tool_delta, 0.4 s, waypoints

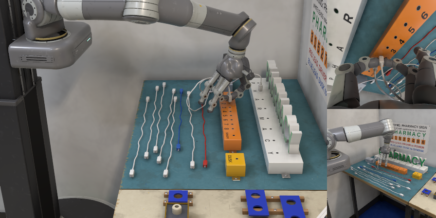R 210 803 1718, -11 99 9, -89 -6 -46, 6, tips 0 -17 157, 30 95 176, 0 13 159, -30 95 176. Base. Camera 1660, -1 44 90, 100 3 0

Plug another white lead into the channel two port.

R502499514500500500494t500515491i500500500m500475484r500501501 B500500500
